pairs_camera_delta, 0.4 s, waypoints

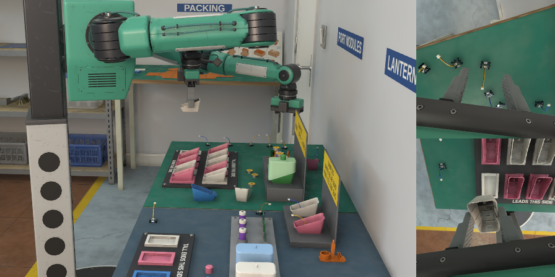R -60 -124 1893, -2 95 33, 13 33 -94, 38. L 285 -29 2029, -1 96 27, 87 14 -47, 53. Base. Camera 1382, 1 -96 -27

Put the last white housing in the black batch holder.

R: position x=-1 y=+99 z=+28 rotation rx=+0.0 ry=+9.7 rz=+2.5 grip=-2 | L: position x=+0 y=+0 z=+0 rotation rx=+0.1 ry=+0.0 rz=+0.0 | base forward=+0 left=+0 turn_left=+0.0
